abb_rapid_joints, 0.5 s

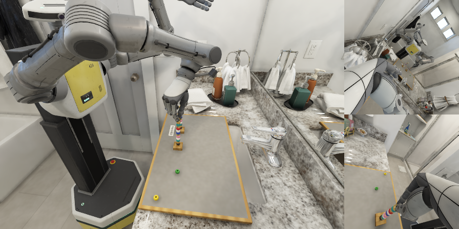R joints 117 34 -117 71 -58 106 -17, 600 -123 167, 1 -1 -100, -50 -87 0, 0, tips 18 44 133, 19 55 134, 7 49 67, -11 47 60. L joints 74 57 -2 119 68 -99 136, 609 230 551, 50 -85 -19, -77 -53 35, 104, tips 9 10 133, 25 -112 135, 7 -113 135, -11 -113 131. Torso joints 677. Base. Camera 717 -609 512, -23 80 -55, 97 26 -2
T_ROB_R: MoveAbsJ [117.4,34.2,-117.0,70.8,-58.2,106.2,-16.9], vmax, fine, tool0;
T_ROB_R: g_MoveTo 0.0;
T_ROB_R: Set_thumb [17.6,43.9,132.9];
T_ROB_R: Set_index [18.5,54.6,134.2];
T_ROB_R: Set_middle [6.7,48.7,67.4];
T_ROB_R: Set_ring [-10.9,47.1,60.1];
T_ROB_L: MoveAbsJ [74.0,56.9,-2.3,118.7,67.8,-99.1,136.5], vmax, fine, tool0;
T_ROB_L: g_MoveTo 103.7;
T_ROB_L: Set_thumb [8.8,9.9,133.1];
T_ROB_L: Set_index [24.9,-112.5,134.8];
T_ROB_L: Set_middle [6.5,-112.5,135.3];
T_ROB_L: Set_ring [-11.4,-113.3,131.3];
Set_torso [677.3];
Set_base [0.0,0.0,0.0];

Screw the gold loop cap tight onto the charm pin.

T_ROB_R: MoveAbsJ [110.9,38.3,-119.8,62.0,-29.4,103.9,29.8], vmax, fine, tool0;
T_ROB_R: Set_thumb [21.6,76.4,114.9];
T_ROB_R: Set_index [24.8,23.5,115.2];
T_ROB_R: Set_middle [6.7,48.4,67.7];
T_ROB_R: Set_ring [-10.8,46.5,60.2];
T_ROB_L: MoveAbsJ [74.1,56.9,-2.2,118.7,67.9,-99.1,136.5], vmax, fine, tool0;
